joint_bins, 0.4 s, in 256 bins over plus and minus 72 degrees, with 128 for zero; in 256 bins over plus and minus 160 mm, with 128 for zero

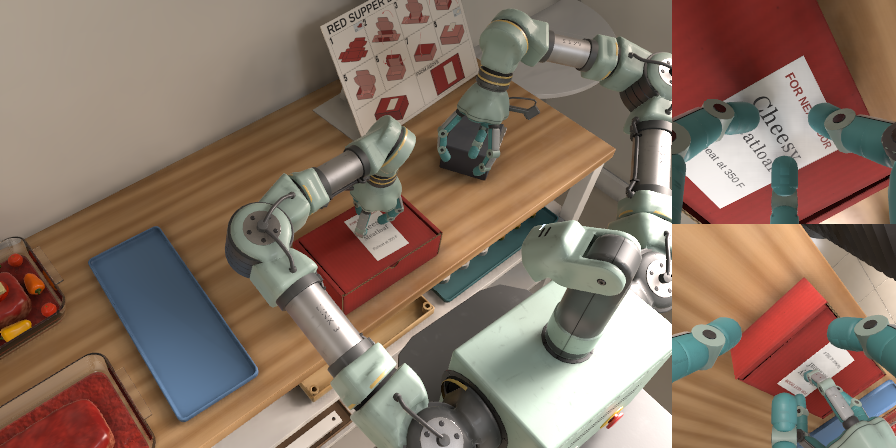R joints 120 51 -96 102 -87 112 87, 424 -213 192, -12 33 -94, -32 88 35, 60, tips 0 -38 147, 33 19 147, -33 19 147. L joints 108 11 -93 98 -115 106 53, 475 -20 96, 16 0 -99, 99 0 16, 36, tips 0 26 147, 23 -13 147, -22 -12 147. Torso joints 273. Base. Camera -129 481 1058, 51 -36 -78, -58 -81 -1

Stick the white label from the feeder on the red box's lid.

128 128 128 128 128 128 127 108 128 128 128 128 128 128 128 128 128 130 128 129 126 130 129 125 64 128 128 128 128 128 128 128 128 128 128 128 128 128
